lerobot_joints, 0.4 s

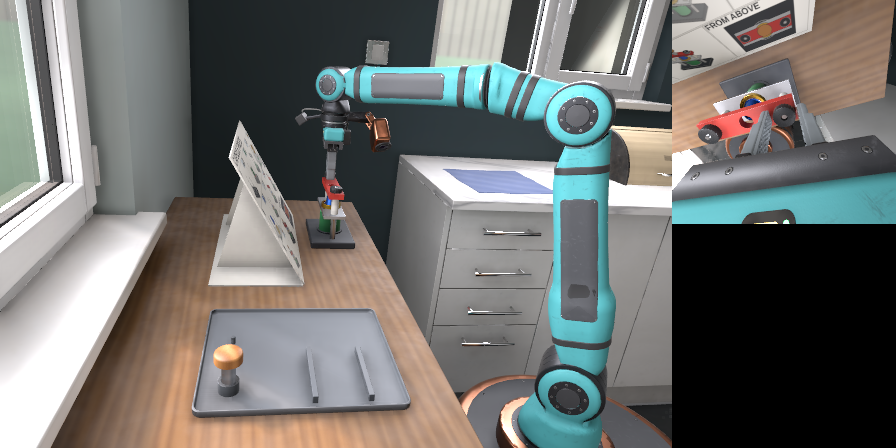R joints 39 7 88 0 85 147, 581 -417 156, 0 0 -100, -10 -99 0, 37. Camera 784 800 473, -17 -92 -35, -98 16 8
{"j1.pos": 38.8, "j2.pos": 6.7, "j3.pos": 88.3, "j4.pos": 0.1, "j5.pos": 85.2, "j6.pos": 147.1, "grip.pos": 34}

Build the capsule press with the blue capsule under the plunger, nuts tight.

{"j1.pos": 38.7, "j2.pos": 6.5, "j3.pos": 88.5, "j4.pos": -0.1, "j5.pos": 84.7, "j6.pos": 88.9, "grip.pos": 34}
